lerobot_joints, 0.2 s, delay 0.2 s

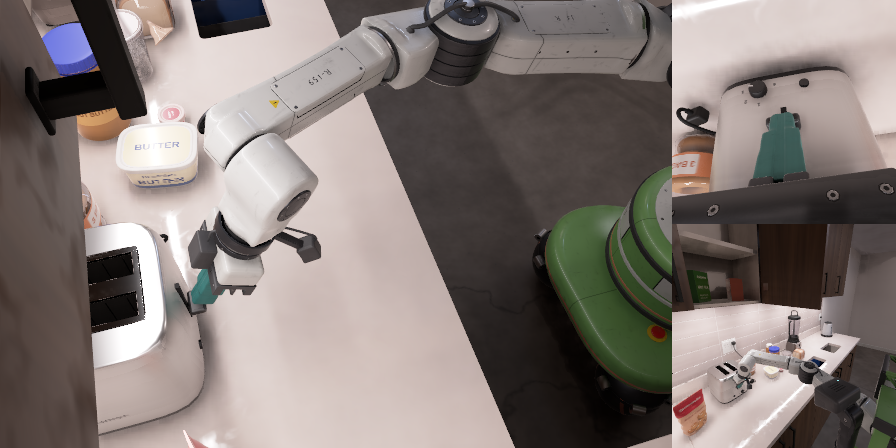R joints 13 99 -93 41 -96 70 -150, 1080 135 118, 48 0 -88, 0 100 0, 0. Torso joints 317. Camera 1015 542 837, -15 -54 -83, -96 27 -1
{"j1.pos": 12.5, "j2.pos": 99.2, "j3.pos": -92.8, "j4.pos": 40.8, "j5.pos": -96.0, "j6.pos": 70.0, "j7.pos": -149.8, "grip.pos": 0, "t1.pos": 316.9}

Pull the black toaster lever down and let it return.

{"j1.pos": 10.9, "j2.pos": 102.9, "j3.pos": -91.3, "j4.pos": 36.6, "j5.pos": -94.1, "j6.pos": 73.9, "j7.pos": -153.1, "grip.pos": 0, "t1.pos": 316.9}
